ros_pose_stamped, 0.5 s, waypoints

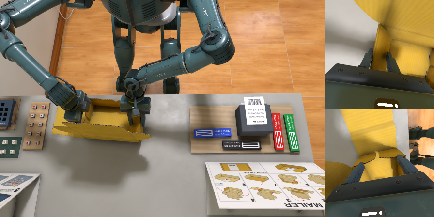R 492 -176 85, -1 0 -100, -100 2 1, 94. L 508 33 57, 50 -1 -87, -2 -100 0, 38. Base. Camera 749 196 985, -31 -7 -95, -8 100 -4
right_pose: {position: {x: 0.4918, y: -0.1758, z: 0.0853}, orientation: {x: 0.700, y: -0.714, z: -0.004, w: 0.001}}
right_gripper: {position: 0.0937}
left_pose: {position: {x: 0.5082, y: 0.0327, z: 0.0574}, orientation: {x: 0.966, y: -0.010, z: 0.256, w: 0.005}}
left_gripper: {position: 0.0383}
base: {forward: 0.0000, left: 0.0000, turn_left: 0.000}

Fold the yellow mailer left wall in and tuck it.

right_pose: {position: {x: 0.4913, y: -0.1776, z: 0.0741}, orientation: {x: 0.700, y: -0.714, z: -0.002, w: 0.002}}
right_gripper: {position: 0.0938}
left_pose: {position: {x: 0.5096, y: 0.0475, z: 0.0350}, orientation: {x: 0.966, y: -0.010, z: 0.257, w: 0.006}}
left_gripper: {position: 0.0068}
